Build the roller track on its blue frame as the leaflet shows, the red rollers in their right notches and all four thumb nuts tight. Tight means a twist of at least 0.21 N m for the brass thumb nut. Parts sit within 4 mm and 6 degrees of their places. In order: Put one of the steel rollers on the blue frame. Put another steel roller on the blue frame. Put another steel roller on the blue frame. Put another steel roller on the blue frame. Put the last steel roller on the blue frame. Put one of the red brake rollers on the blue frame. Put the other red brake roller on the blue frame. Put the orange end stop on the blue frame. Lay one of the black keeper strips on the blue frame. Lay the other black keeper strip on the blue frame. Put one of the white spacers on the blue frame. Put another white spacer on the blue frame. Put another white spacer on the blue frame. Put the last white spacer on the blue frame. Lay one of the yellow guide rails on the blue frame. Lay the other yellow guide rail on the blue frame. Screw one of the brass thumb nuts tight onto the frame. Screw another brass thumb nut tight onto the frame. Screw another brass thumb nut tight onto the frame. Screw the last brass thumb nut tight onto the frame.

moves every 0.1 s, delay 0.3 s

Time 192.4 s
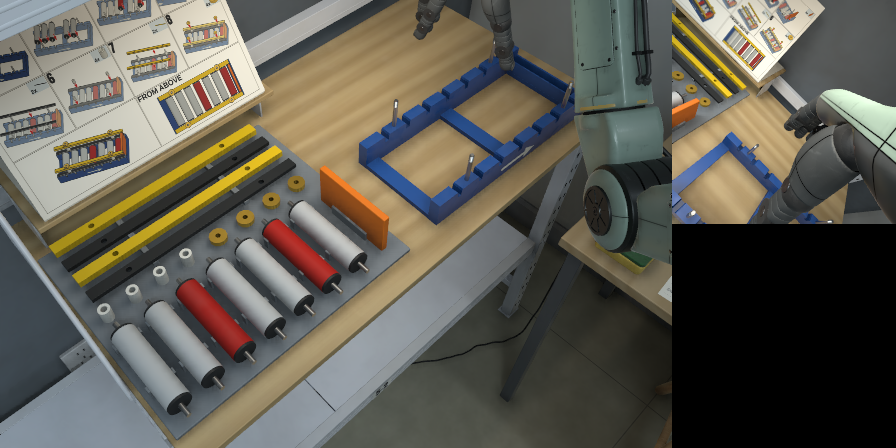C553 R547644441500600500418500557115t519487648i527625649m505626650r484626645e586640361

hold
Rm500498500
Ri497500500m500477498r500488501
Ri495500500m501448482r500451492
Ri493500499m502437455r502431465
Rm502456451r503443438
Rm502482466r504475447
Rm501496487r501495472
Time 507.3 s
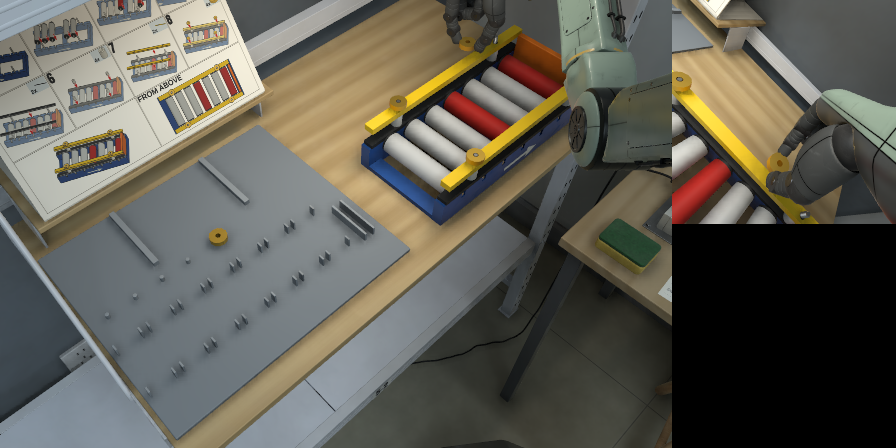C553 R561675486499600499415500553012t520534649i520577651m508554576r487552568e587638390

R514503510
R505501503t501510497i502489497r500500499
hold
R499499500501500500500
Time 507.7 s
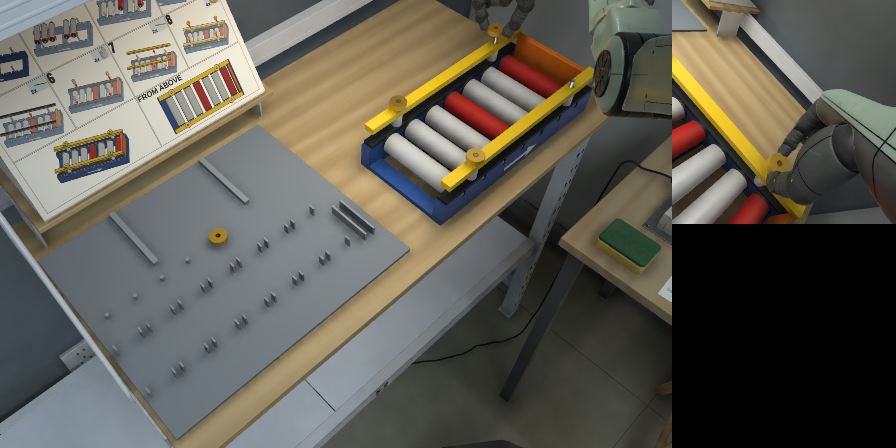C553 R574676496500600498413501550012t520534649i520577651m508554576r487552568e594627401

hold
hold
R500503499501500503500
R499506498502500506500
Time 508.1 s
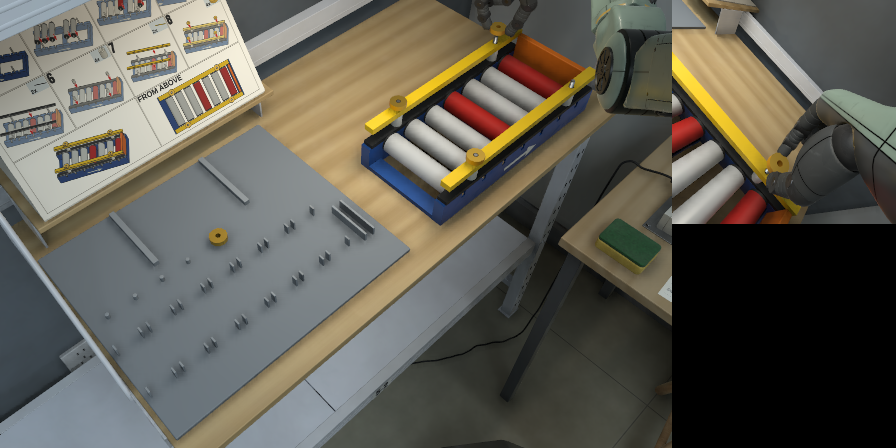C553 R574676497500600499413500550012t520534648i521577650m508554576r487552567e594626402

R500508498502500505500
R501508499
R500508499500500501500
hold
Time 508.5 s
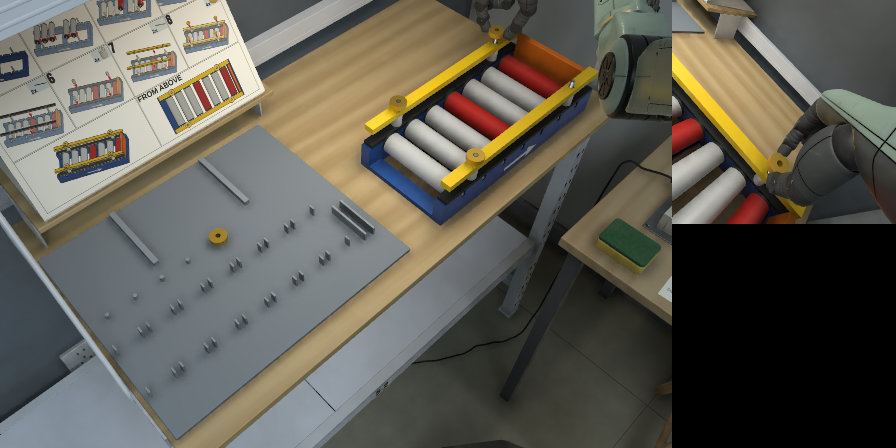C553 R574678496494600501413494549012t520534648i521577650m508554576r487552567e595627400

hold
hold
hold
hold
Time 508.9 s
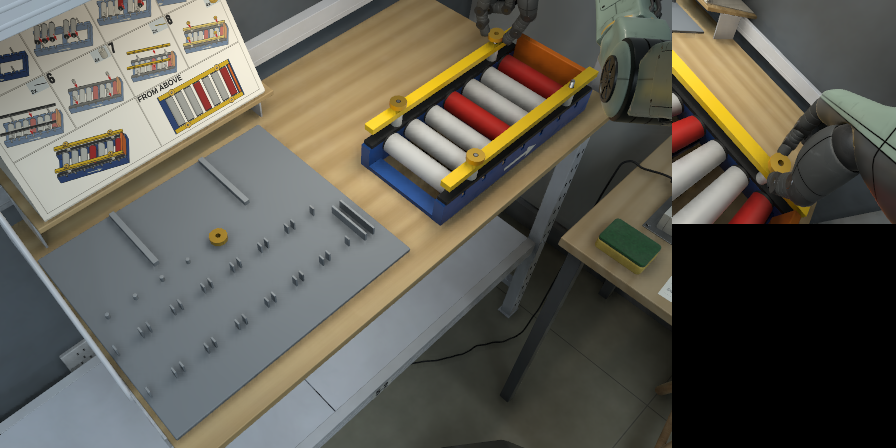C553 R574680496493600502413493550012t519534648i521577650m508554576r487552567e596628400

R502500499499500496500t502506499i501493498
R505500498498500493500t501501500i500498500
R511500500499500494500t500499500i500499500
R517500503t499498500i500499499
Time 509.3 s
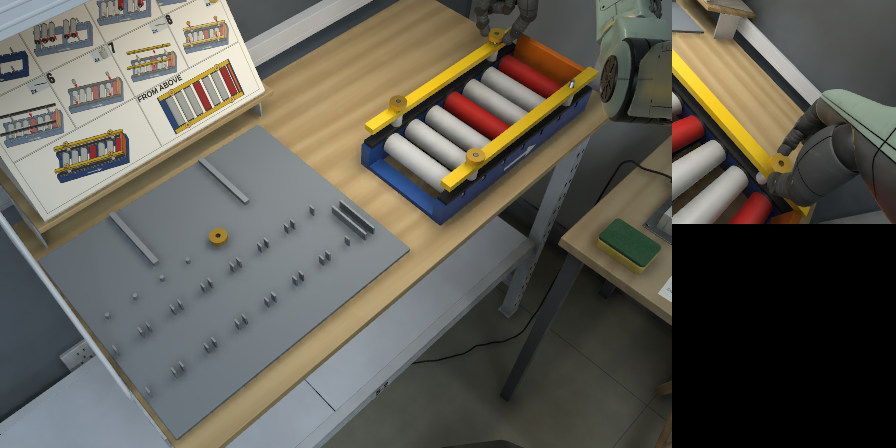C553 R574680496494600501413494550012t519535648i521577650m508554576r487552567e596628400

R520500504t499497500
R518500502t500497500i501494499
R515500498t500495500i501494499
R510500494i501497498m500499505r500498505
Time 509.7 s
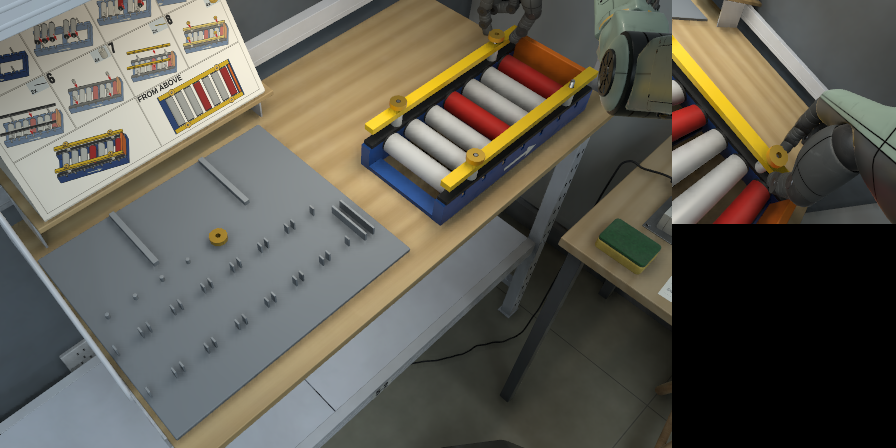C553 R578680497500600500413500549017t519534648i520586651m508554576r487552567e596626401

R506499490i501498498m500498508r500498506
R502500487m500498509r500499507
R498500485i501498500m500500507r500499507
R493500484m499502504r500499506
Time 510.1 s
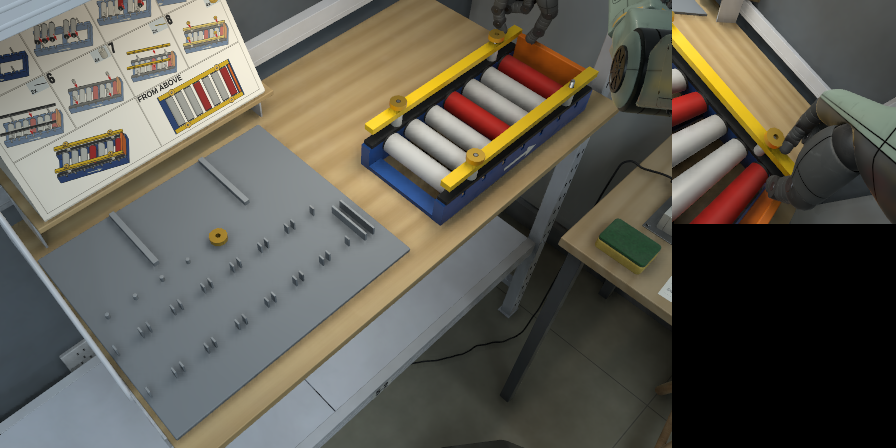C553 R584680497500600500413500550020t519530648i520584650m508553579r487550570e599626401

R487501485i500502501m500500503
R485502488i499505502m500500502
R485502493i499508502m500500502r500500501
R487502499i499509502
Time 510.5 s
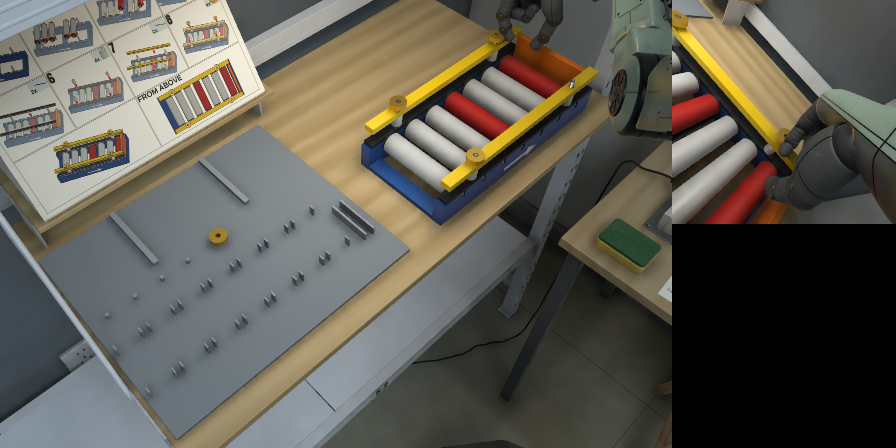C553 R584680491500600501414500550017t519529648i521577648m508552587r487549578e599631396

R490501504i499509501
R492500507i498509501
R494499510
R498499512i498505500
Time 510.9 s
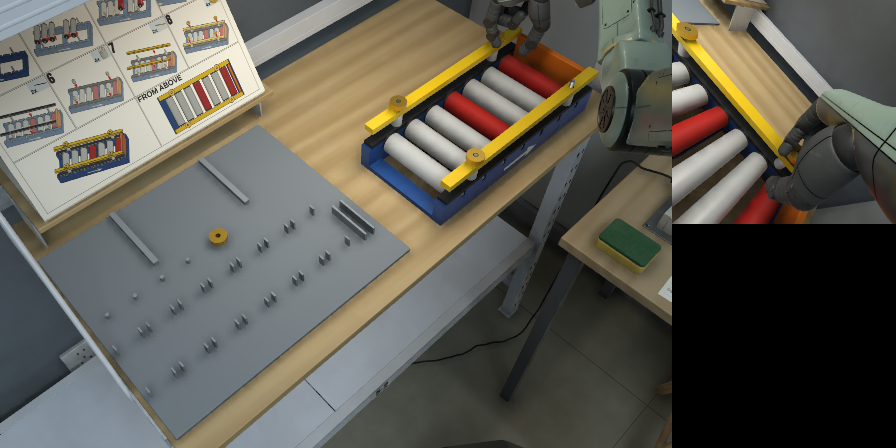C553 R578680488500600500413500549018t519529648i521580650m508552589r487549580e596634393

R503500514
R507500515i499500500
R511500512
R513499509i500496500
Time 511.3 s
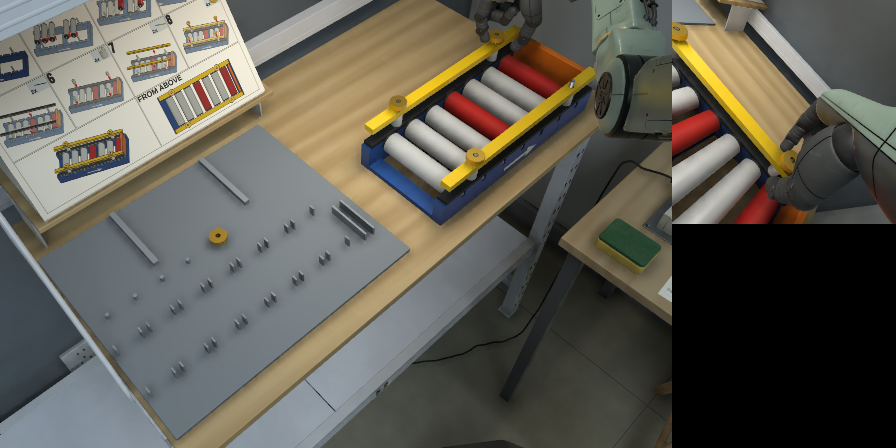C553 R575680492500600500413500549022t519529648i520588650m508552590r487549580e595631396

R513499505i500493499
R512499501i501492499
R510500496i501493499
R508500492i501492499
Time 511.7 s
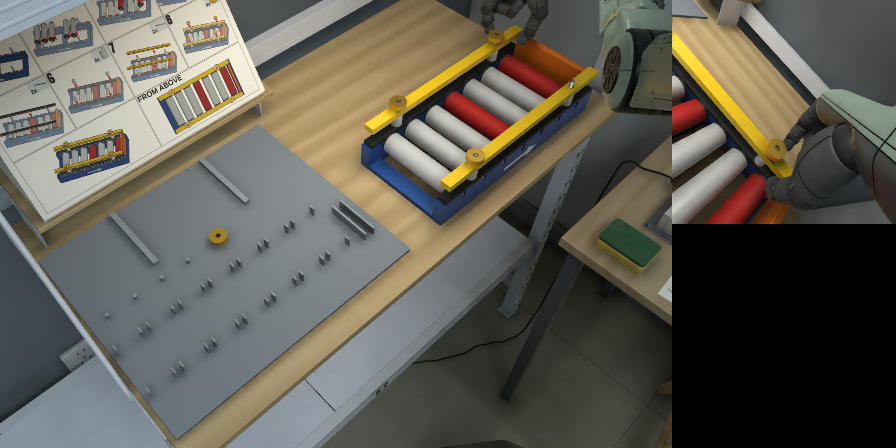C553 R580680497500600500413500549023t519529648i519589651m508552590r487549580e597626401

R505500489i501492499
R500500486i501493499
R495501484i500494499
R490502484i500499500
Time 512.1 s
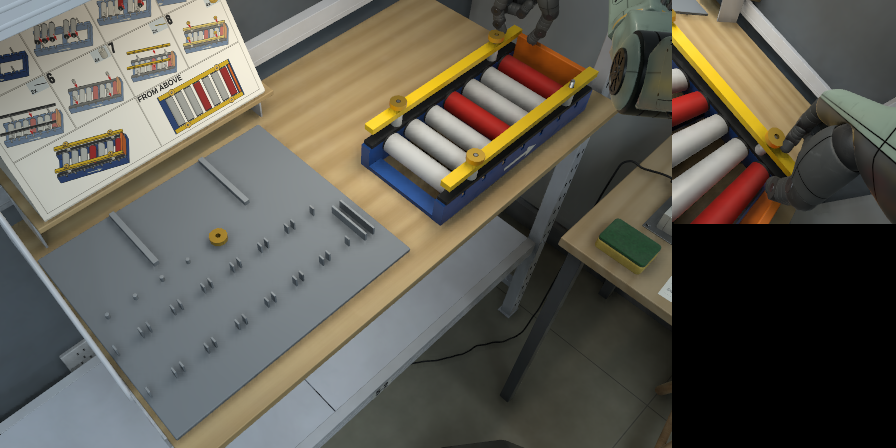C553 R584680496500600501413500550021t519529648i519586650m508552589r487549580e599626401

R487502487i499503501
R486502491i499506501
R486502496i498508501
R487502500i498509501
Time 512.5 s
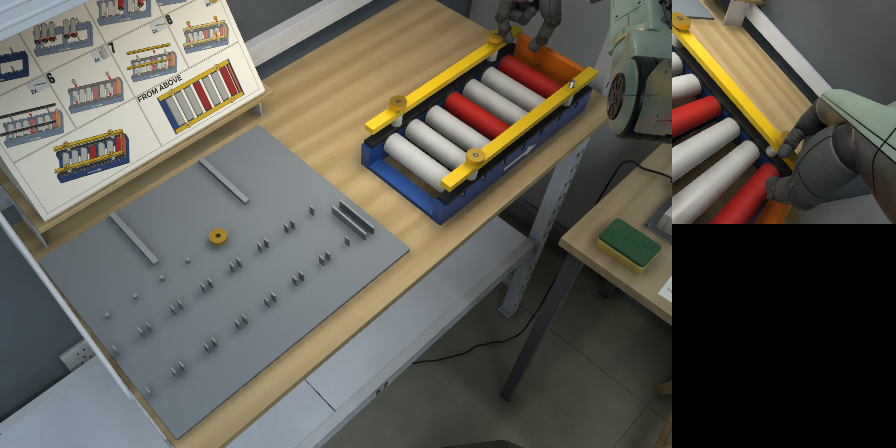C553 R583680490500600501414500550016t519529648i521576649m508552590r487549580e598632396

R489501504i498510502
R492500508i498510502
R496499512i498509501
R500500514i498507500
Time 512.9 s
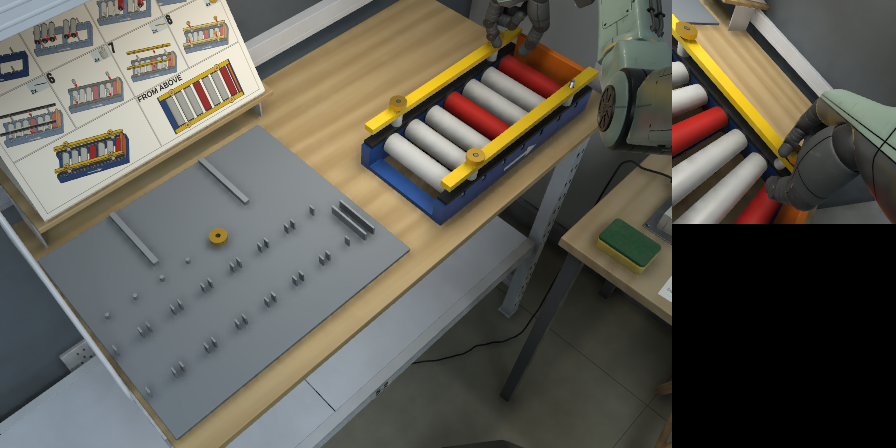C553 R578680488500600500413500550017t519529648i521578649m508552590r487549580e596634393

R505500515
R509499514
R512499511i500497500
R512500507i500495500
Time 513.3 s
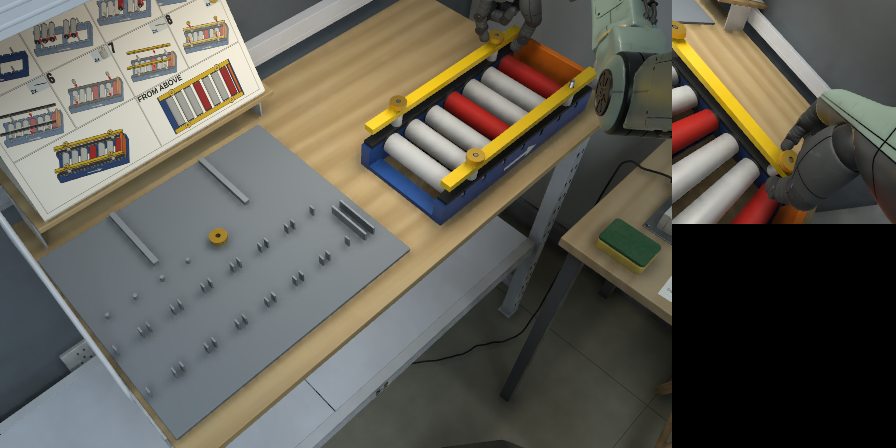C553 R576681493500600500413500549023t519529648i519590650m508552590r487549580e595631397

R512499503i500493500
R511500499i500493499
R509500495i500492499
R506500491i501492499
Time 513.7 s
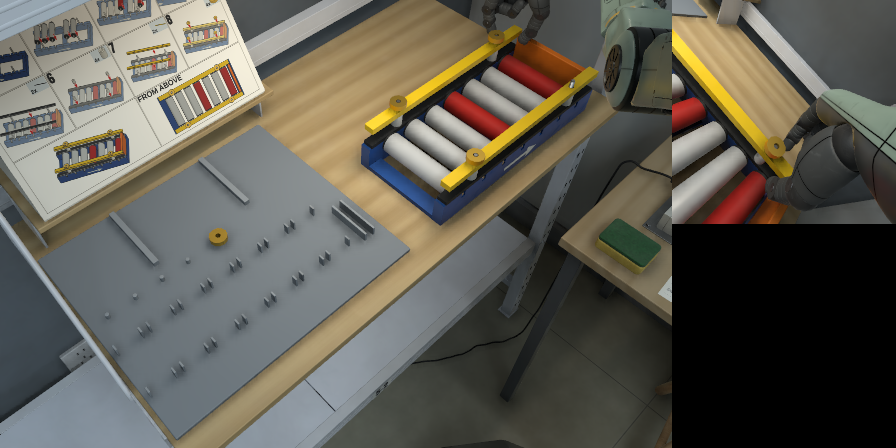C553 R581681497500600500413500550023t519529648i519590651m508552590r487549580e597625402

R502500487i501492499
R498500485i500495499
R492500484i500497499
R488500485
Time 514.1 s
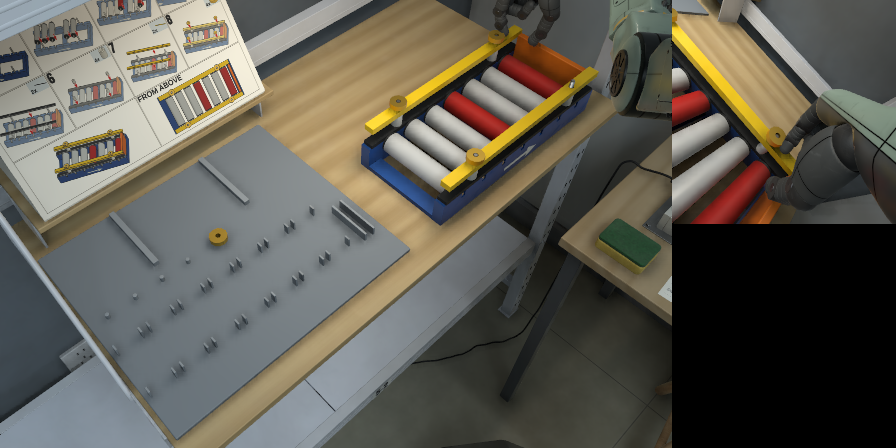C553 R584681495500600500413500550020t519529648i520583650m508552590r487549580e599627400

R486501489i499504501
R486502494i499506502
R486502499i498508502
R488501503i498509502
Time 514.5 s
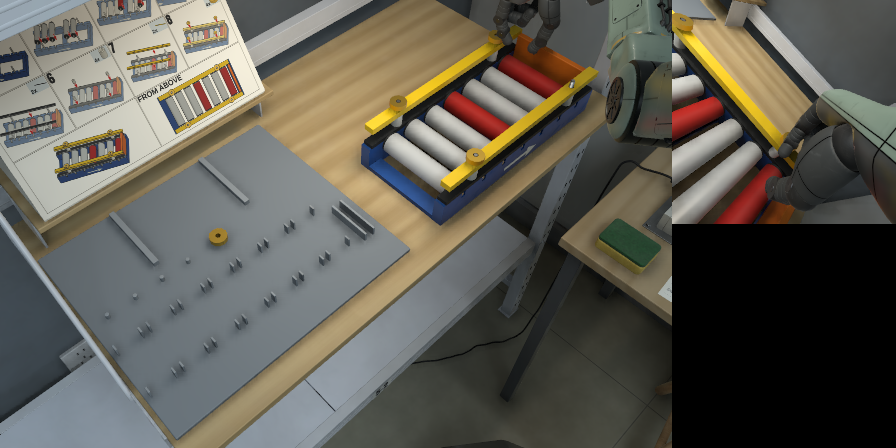C553 R582680489500600501413500550017t519529648i521577648m508552590r487549580e598632395

R491501507i498510501
R493500511i498509501
R497499513i498508500
R503499515
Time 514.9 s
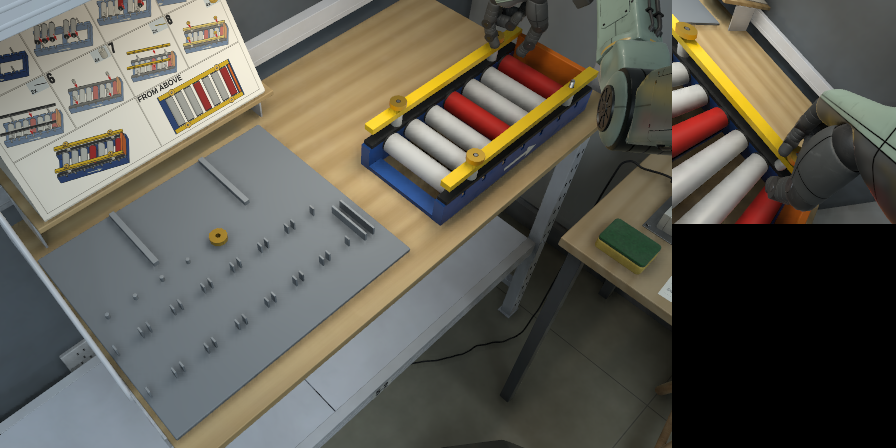C553 R577681489500600500413500549018t519529648i520580650m508552590r487549580e595634393

R508500515
R510500513i499498500
R512499510i500495500
R513499506i500493500
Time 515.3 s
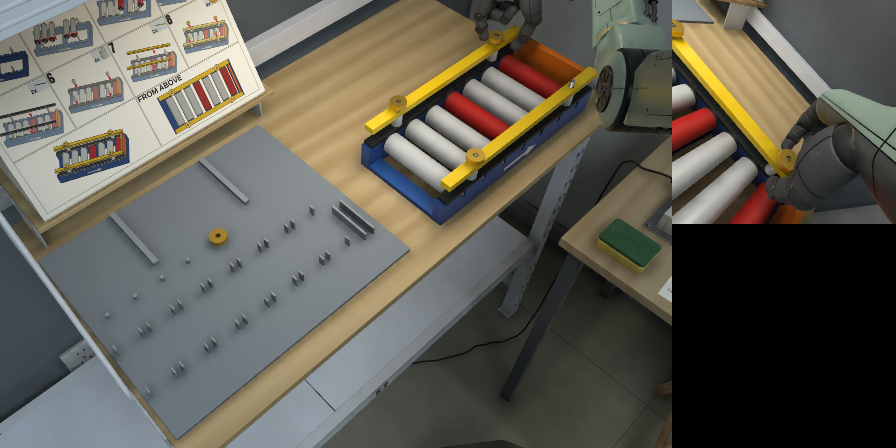C553 R576681494500600500413500549024t519529648i519591650m508552590r487549580e595630398

R512499501i500492499
R510499497i501492499
R507500493i501491499
R504500489
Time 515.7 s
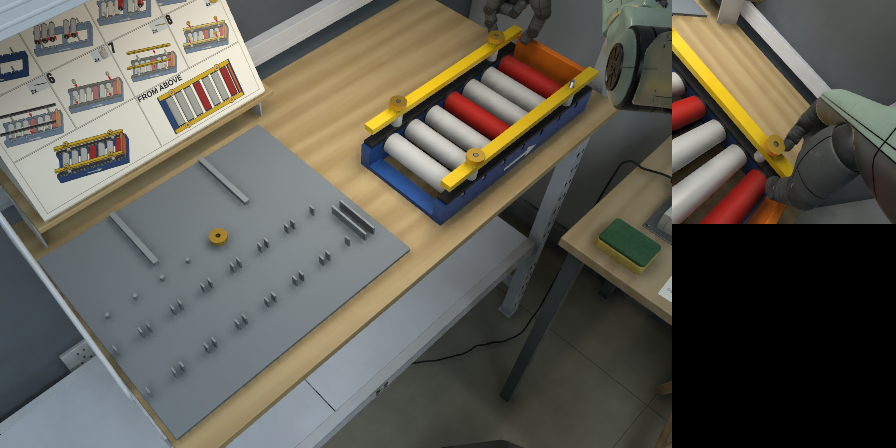C553 R581681498500600500413500549023t519529648i519590651m508552590r487549580e597625402

R500500486i500494499
R495501485i500496499
R490501485
R487501487i499503500
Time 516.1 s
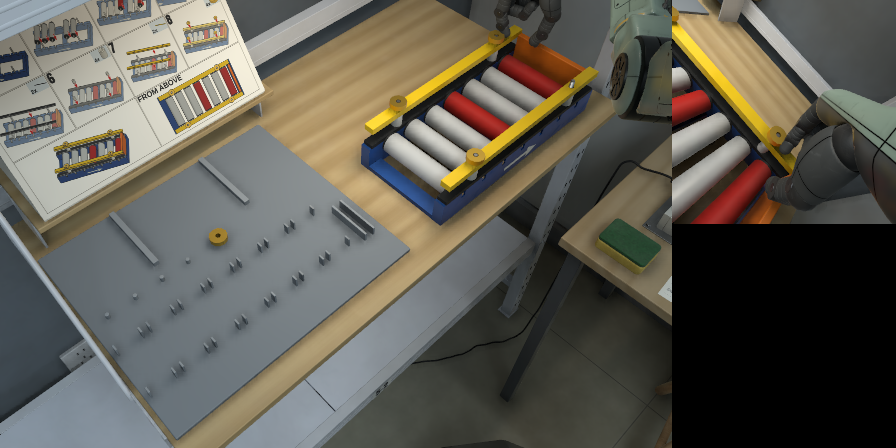C553 R585680495500600501414500550020t519529648i520582650m508552590r487549580e599627400

R486502491i499506501
R486502496i498507501
R487501501i498509502
R489500505i498509502
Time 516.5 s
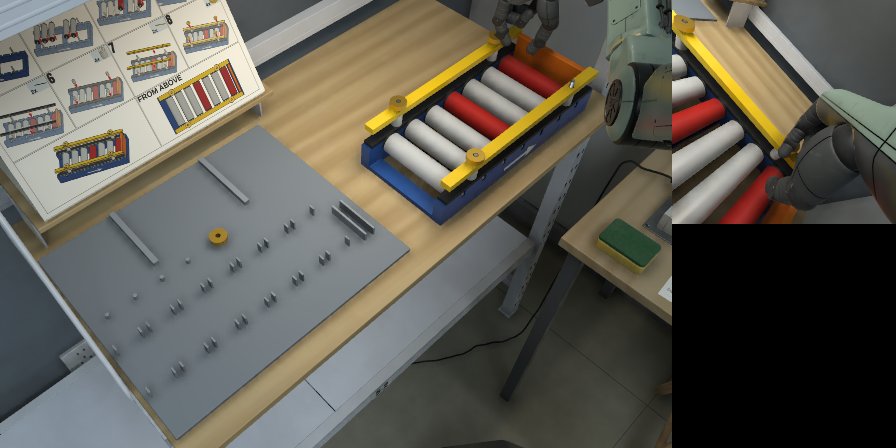C553 R582680489500600501413500550016t519529648i521576648m508552590r487549580e598633394

R492500509i498510502
R495500512i498509501
R500500515
R504500515
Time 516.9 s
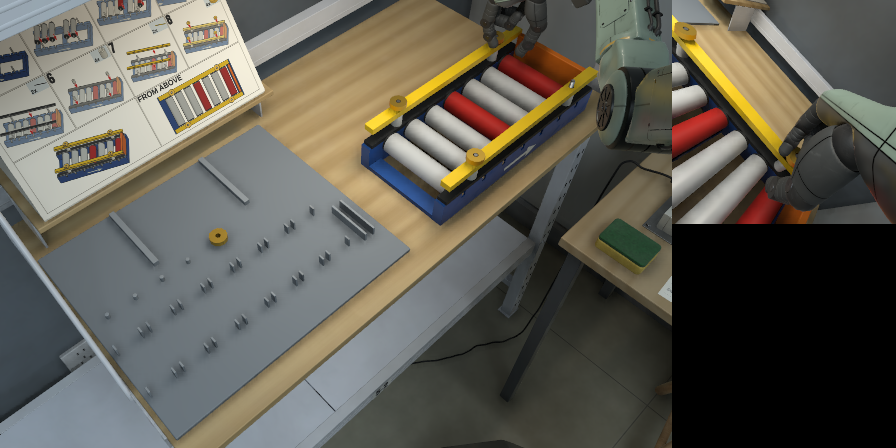C553 R577681489500600500413500549019t519529648i520581650m508552590r487549580e595634394

R505499510
R503499504i499497499
Ri500495499
Ri500493499
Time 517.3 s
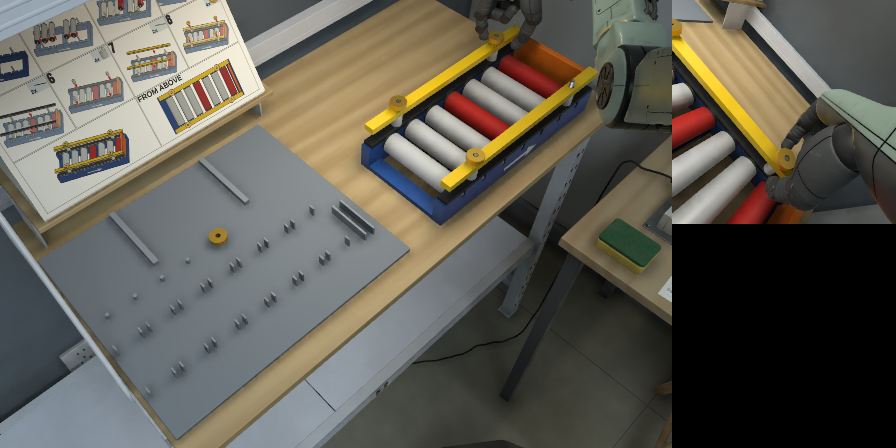C553 R576681494500600500413500549024t519529648i519591651m508552590r487549580e595629398

Ri500492499
R503499502i501490499
R508499506i501490499
R513499507i501489498
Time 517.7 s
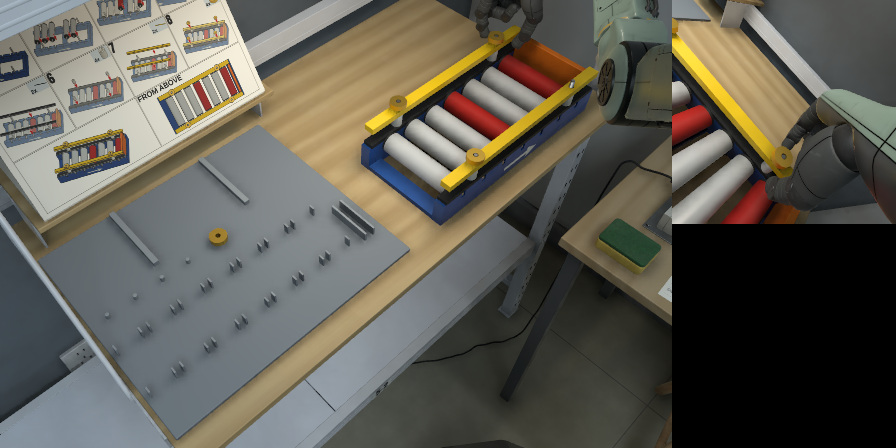C553 R577681495500600500413500549024t519529648i519591651m508552590r487549580e595629399

R514500505i501488498
R513500501i501487498
R512500496
R509499492i501491499
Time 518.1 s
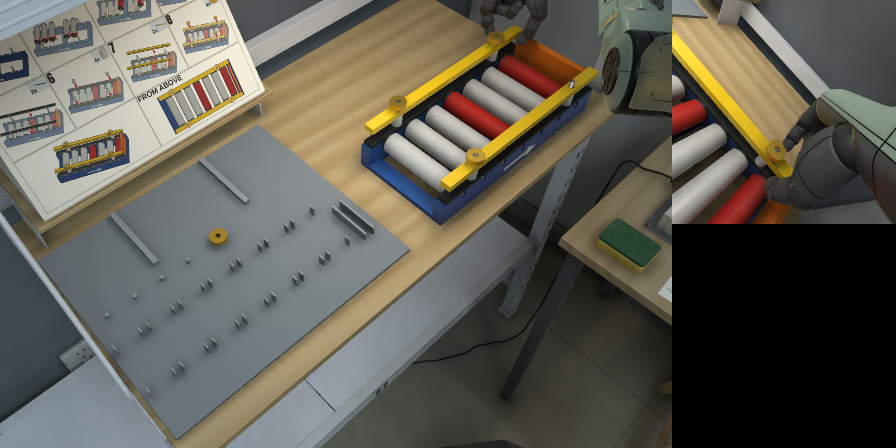C553 R580681497500600500413500550023t519529648i519588650m508552590r487549580e597626401

R504499489
R500500488i499501500
R497500488i499506501
R493501488i499508501
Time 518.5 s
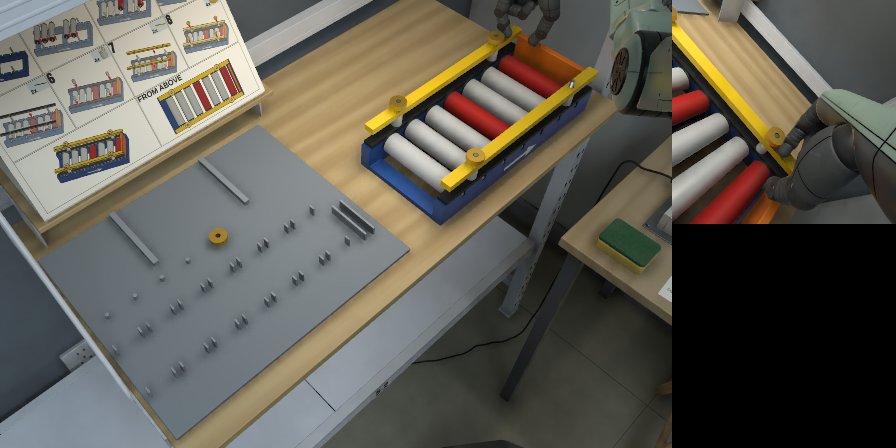C553 R584681496500600500413500550017t519529648i521577649m508552590r487549580e599626401

R490501489i499509501
R487501491i498510502
R485501495i498510502
R486501500i498510502
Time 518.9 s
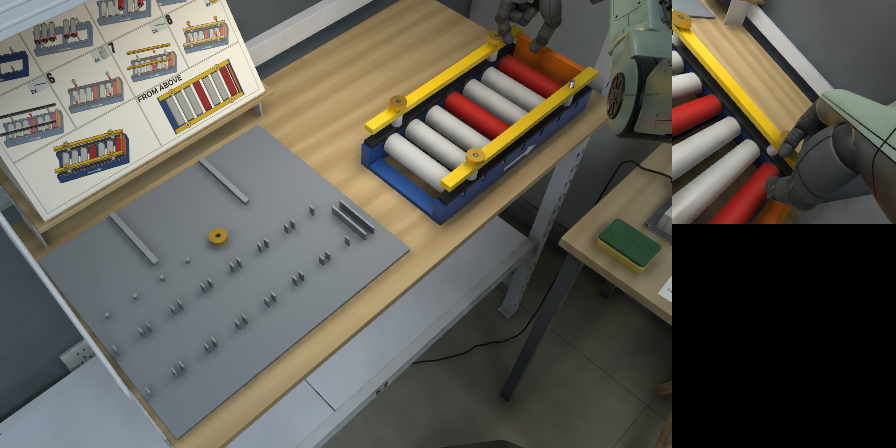C553 R583680490500600501413500550017t519529648i521577649m508552590r487549580e598632396

R488501505i498511501
R492500509
R496499512i499507500
R499499514
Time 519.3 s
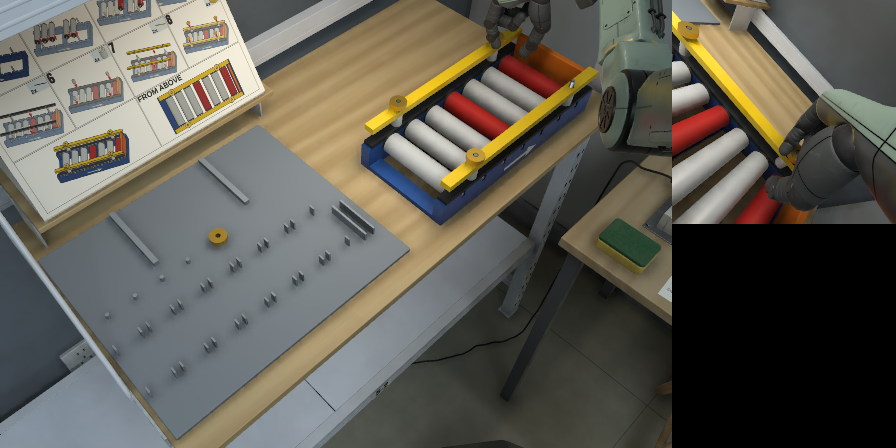C553 R578681488500600500413500549019t519529648i520582650m508552590r487549580e596634393

R504500515i499501500
R508499514i499498500
R510499511i500495500
R511499508i500493499
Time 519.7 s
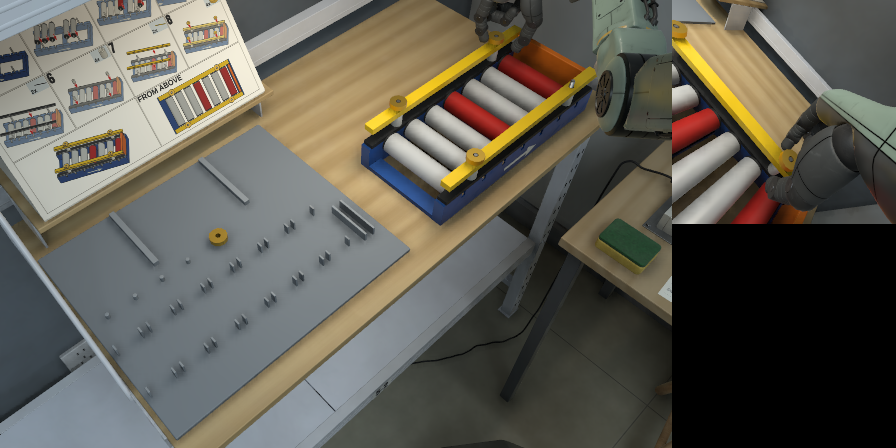C553 R576681493500600500413500549024t519529648i519591651m508552590r487549580e595631397

R513500505i501491499
R512500500i501492499
R510500496i501491499
R507500492i501492499
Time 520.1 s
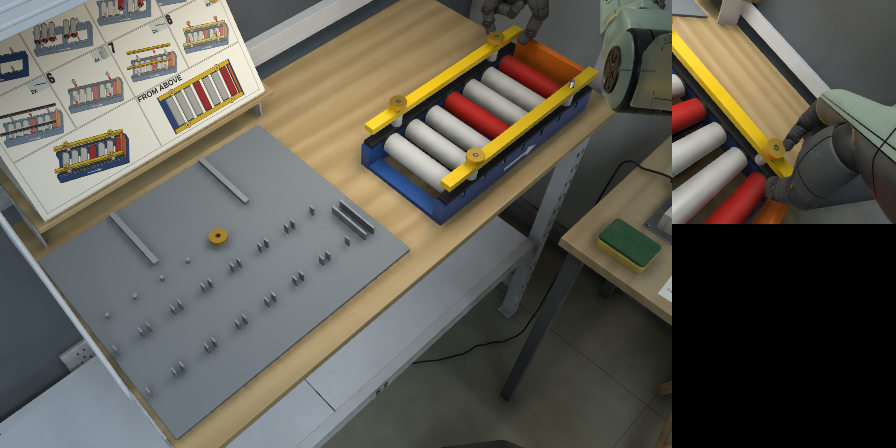C553 R580681497500600500413500549023t519529648i519590650m508552590r487549580e597626401

R503500489i500495499
R503500486
R507500485i500497500
R508501492i500500501
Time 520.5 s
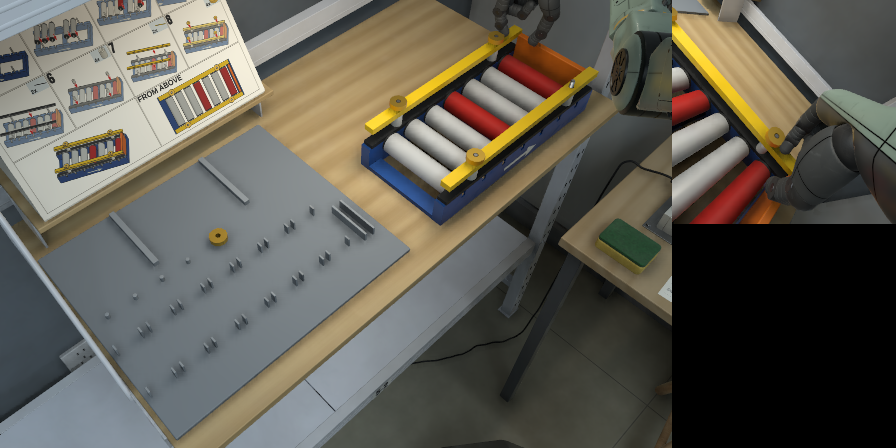C553 R584681496500600500413500550020t519529648i520583650m508552589r487549580e599626400

R505500509i499502501
R498500520i499503500
R489500522
R482500516i500502500
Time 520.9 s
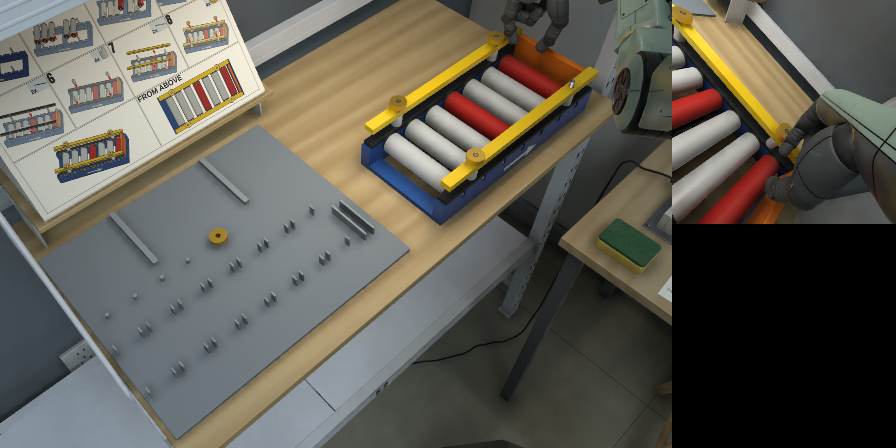C553 R587681492500600501413500550018t519529648i520580650m508552590r487549580e600630396

R478499507
R478499498
R480499490
R485501489
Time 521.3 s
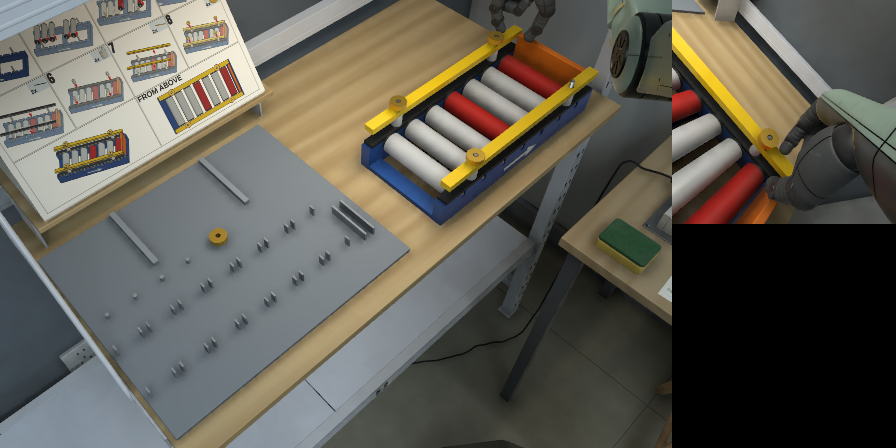C553 R582681500500600500413500549020t519529648i520583650m508552590r487549580e599622404

R493503494
R498503499
hold
hold
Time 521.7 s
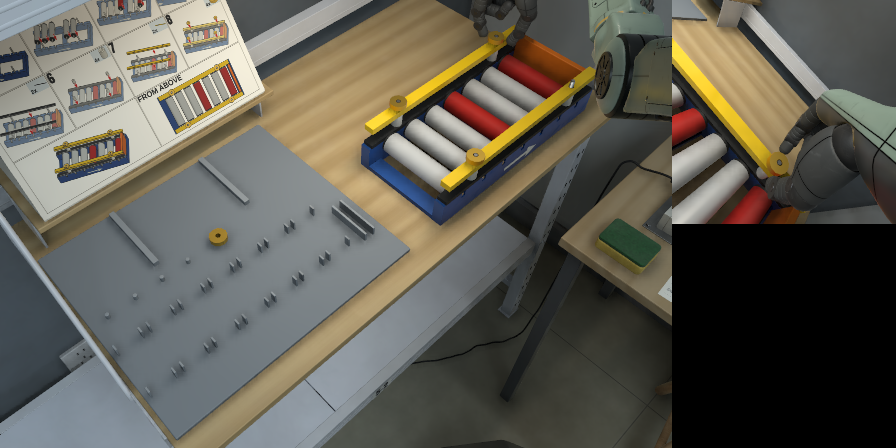C553 R574681496500600500413500550020t519529648i520583650m508552590r487549580e594627401

hold
hold
hold
R503498498
R507497497
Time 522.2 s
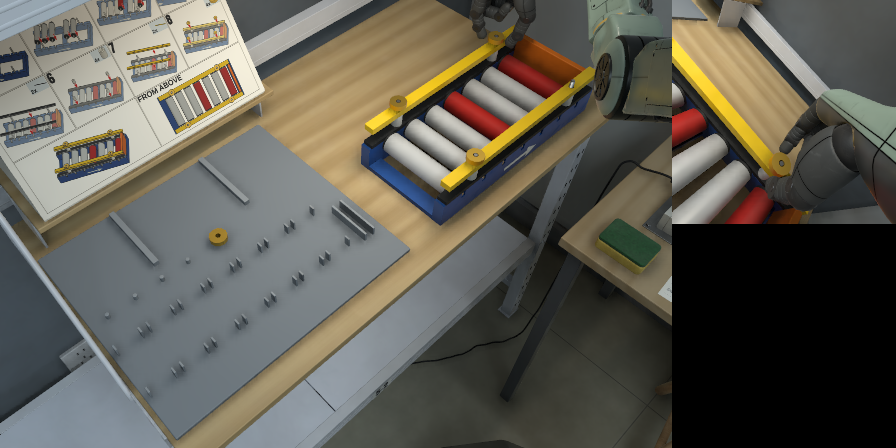C553 R574682496500600500413500550020t519529648i520583650m508552590r487549580e594627400

R512498500
R516499504
R517500505i500496499
R515500503
R513500498i500492499
